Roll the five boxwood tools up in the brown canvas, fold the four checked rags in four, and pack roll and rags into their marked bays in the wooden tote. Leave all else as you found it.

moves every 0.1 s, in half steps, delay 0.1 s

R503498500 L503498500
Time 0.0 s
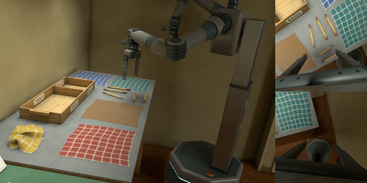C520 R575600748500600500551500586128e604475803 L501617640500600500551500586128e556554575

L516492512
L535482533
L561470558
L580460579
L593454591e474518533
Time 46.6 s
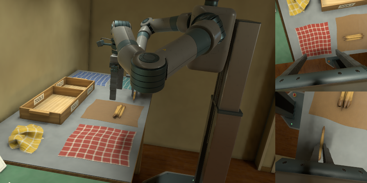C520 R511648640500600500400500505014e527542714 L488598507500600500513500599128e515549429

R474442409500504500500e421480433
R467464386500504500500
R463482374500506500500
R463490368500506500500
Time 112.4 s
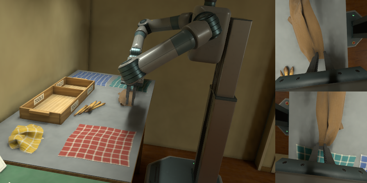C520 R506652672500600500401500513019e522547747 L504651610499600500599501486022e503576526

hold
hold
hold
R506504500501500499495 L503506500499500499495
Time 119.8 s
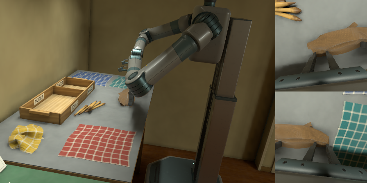C520 R508652663500600500513500599042e526564743 L506652612500600500514500599042e513590528

hold
R501500499500500500495 L501500501500500500495
R501500496500500500490 L502500504500500500490
R501500493 L503500506
R500500492500500500495 L504500507500500500496
R500500492 L503500508
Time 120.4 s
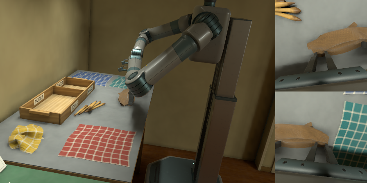C520 R508652663500600500513500599032e526564743 L506652612500600500514500599032e513591528

R500500492500500500496 L503500508500500500495
R501500493
R501500493500500500495 L502500507500500500495
R501500493 L502500507
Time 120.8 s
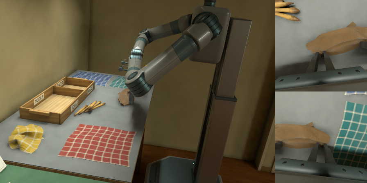C520 R508652662500600500513500599023e525564742 L506652614500600500514500599023e512591530

R503500491500500500495 L503500508500500500495
R501500490 L503500508
R500500492500500500497 L503500508500500500496
R500500492 L503500508
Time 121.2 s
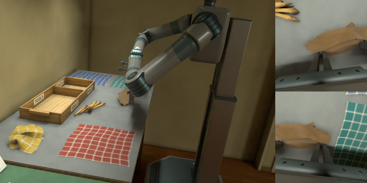C520 R508652660500600500513500599013e524564741 L506652615500600500514500599013e512591531

R501500493500500500497 L503500508501500501497
R503500491 L503500508
R503500491500500500495
R501500490 L503500508500500500500
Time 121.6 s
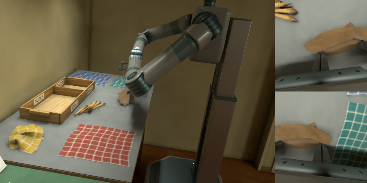C520 R508652659500600500514500599004e524565740 L507652616500600500514500599002e512592532

hold
R500500494
hold
L501500501
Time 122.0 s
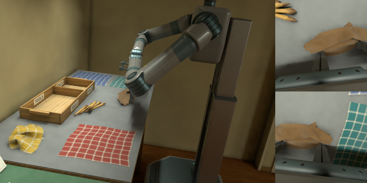C520 R508652658500600500514500599002e523565739 L507652617500600500514500599002e512592533

hold
hold
R500478500 L496480502
R497456500 L487456502e477476503
R494426500 L479428502e460454504
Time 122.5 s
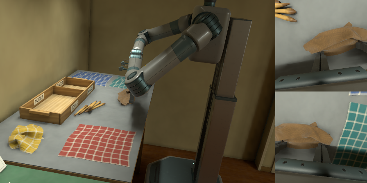C520 R508651658500600500514500599002e523565739 L507651617500600500514500599002e512592533

R492408500 L475408501e442428503
R487398499 L469398501e434412503
R486396500 L468394502e429398505
R480394500 L465394502e434394503
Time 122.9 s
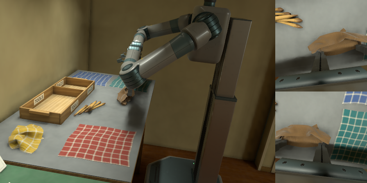C520 R506638658500600500514500599002e521558740 L502638617500600500514500599002e505583534

R473394502 L462394502e436386503
R466396504 L460396504e446396504
R463398504 L458396504e455404507
R459398505 L456398505e458398507
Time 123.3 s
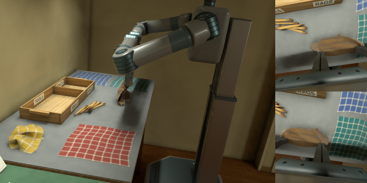C520 R502622659500600500514500599002e518549741 L496622618500600500514500599002e495567534

R458398507 L455398507e462398505
R455398507 L453398505
R453400505 L453398505
R451400505e489434495 L449400507e475404509
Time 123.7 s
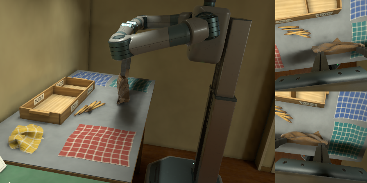C520 R495607660500600500514500599002e516539741 L489607619500600500514500599002e489552535

R445404506e488434492 L446404507e478402509
R441406507 L441408507
R434412509 L437412509
R428418509 L430418510
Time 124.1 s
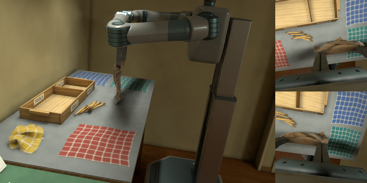C520 R486593661501600500514500599002e514529741 L481593620500600500514500599002e486538536

R421424510 L421424510
R417432512 L417430512e489442529
R411436512 L411436512e489428529
R411440512e487478476 L408438512e492430531
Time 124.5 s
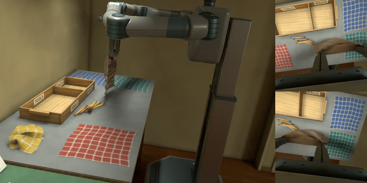C520 R476583662501600500514500599002e512522738 L470583621501600500514500599002e484530539

R410442514e482468464 L408440512e491440536
R417446512 L417446512
R427454510 L428454509
R451466505 L451468505
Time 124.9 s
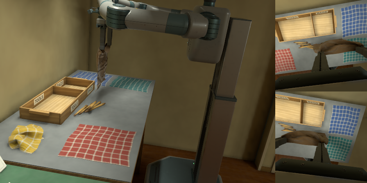C520 R462574664501600500513500599002e510517733 L456574624501600500514500599002e483520544

hold
hold
hold
hold
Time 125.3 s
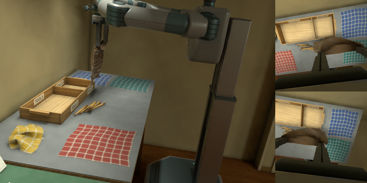C520 R456570665500600500514500599002e509514731 L450571624501600500514500599002e482517547

hold
hold
hold
hold
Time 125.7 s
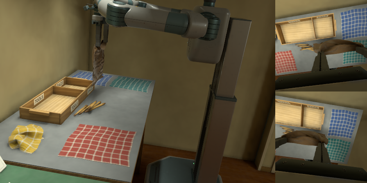C520 R456570665500600500514500599002e509514730 L450571624500600500514500599002e482517547

R503498500
hold
hold
hold
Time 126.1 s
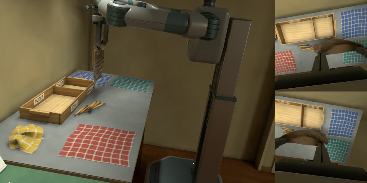C520 R456570665500600500514500599002e509514730 L450571624500600500514500599002e482517547

hold
hold
hold
hold
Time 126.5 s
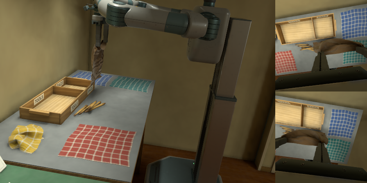C520 R456570665500600500514500599002e509514731 L450571624500600500514500599002e482517547

hold
hold
hold
hold
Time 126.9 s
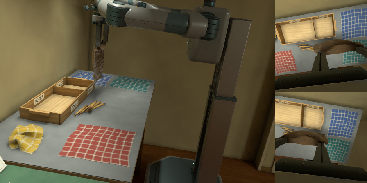C520 R456570665500600500514500599002e509514731 L450571624500600500514500599002e482517547

hold
hold
hold
hold
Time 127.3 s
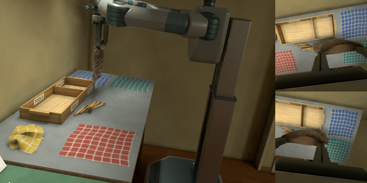C520 R456570665500600500514500599002e509514731 L450571624500600500514500599002e482517547

hold
hold
hold
hold
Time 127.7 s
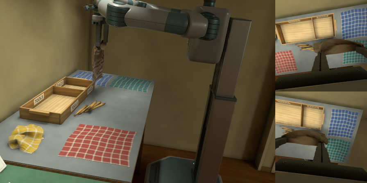C520 R456570665500600500514500599002e509514731 L450571624500600500514500599002e482517547

hold
hold
hold
hold
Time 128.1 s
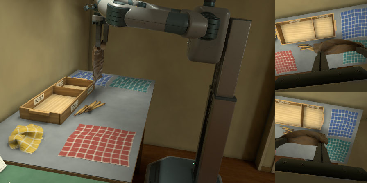C520 R456570665500600500514500599002e509514731 L450571624500600500514500599002e482517547

hold
hold
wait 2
R503500500 L503500500
R506518500 L506516500
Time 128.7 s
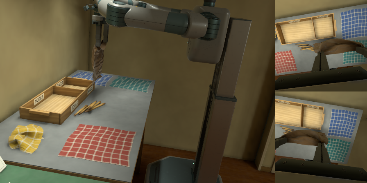C520 R456570665500600500514500599002e509514731 L450571624500600500514500599002e482517547

R510538501 L510538501
R516564501 L516562501
R521578501 L521578501
R531584499 L532584498
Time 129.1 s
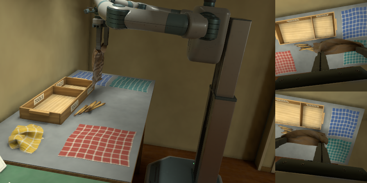C520 R457575665500600500513500599002e509517731 L451575624500600500514500599002e482520547

R545582496 L545582496
R559576493e513540524 L559576493
R569570491e513540524 L568570493e508542474
R572566491e515536522 L573568490
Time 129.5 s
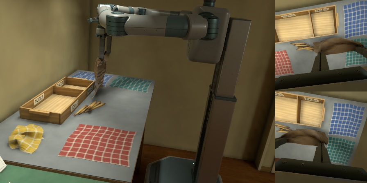C520 R463589665500600500514500599002e510525734 L457589624500600500514500599002e483528544

R573566490 L573566490
R573566490 L573566490
R573566490 L575566491
R576566490 L575566491
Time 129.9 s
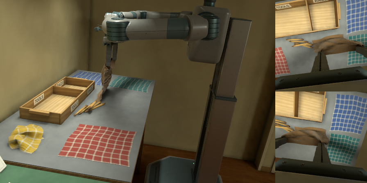C520 R472598663500600500514500599002e513530738 L467598623500600500514500599002e484534540

R576566490 L576564490
R576564490 L575564488
R576566490 L575564488
R573566490 L573566490
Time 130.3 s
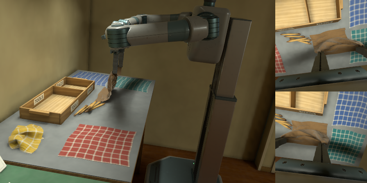C520 R485609662500600500514500599002e515537740 L479609621500600500514500599002e486541537

R575566488 L573566490
R573564490 L576566490
R573566490 L576566490
R573566490e513544501 L576564490
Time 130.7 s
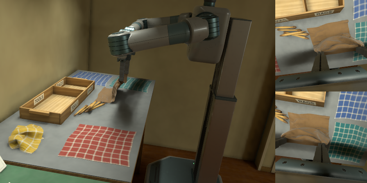C520 R495619660500600500514500599002e517544741 L490620620500600500514500599002e488548535

R573564490 L576566490
R576566490 L573564490e517546497
R576564490 L573566490
R576566490 L573566490
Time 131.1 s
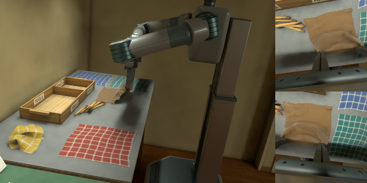C520 R506630659500600500514500599002e519551741 L500630618500600500514500599002e490556534

R573566490 L575566491
R573566490 L575566491
R575564488 L575564491
R578562488 L576562490
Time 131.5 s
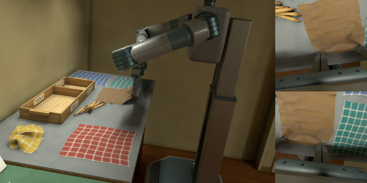C520 R517640657500600500514500599002e522559741 L511640617500600500514500599002e494564534

R578558488 L578560488
R573552490 L573552490e523548502
R566542491 L566542491e520540502
R548528493 L548526493
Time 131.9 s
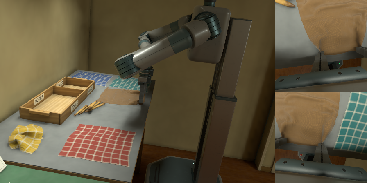C520 R528649656500600500514500599002e526569739 L522649615500600500514500599002e498573535

hold
hold
hold
hold
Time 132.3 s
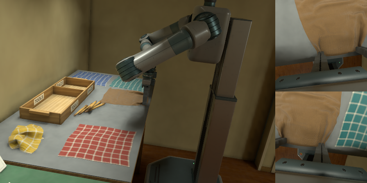C520 R533651655500600500514500599002e527573738 L527651614500600500514500599002e500576535

hold
R503498506500500500510 L501500496500500500507
R503498508500500500515 L501500493500500500514
R503498511 L500500489
R503500511500500500508 L501498487500500500509
